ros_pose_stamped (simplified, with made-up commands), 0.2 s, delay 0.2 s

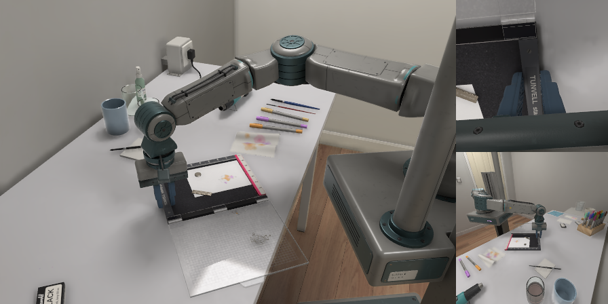R 189 596 780, 2 -1 -100, -24 97 -1, 19. Camera -556 511 1428, 82 -7 -57, -9 -100 0
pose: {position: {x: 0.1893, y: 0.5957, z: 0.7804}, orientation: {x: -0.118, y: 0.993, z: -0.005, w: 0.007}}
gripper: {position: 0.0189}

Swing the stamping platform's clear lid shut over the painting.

pose: {position: {x: 0.1581, y: 0.5670, z: 0.7812}, orientation: {x: -0.191, y: 0.982, z: -0.007, w: 0.005}}
gripper: {position: 0.0100}
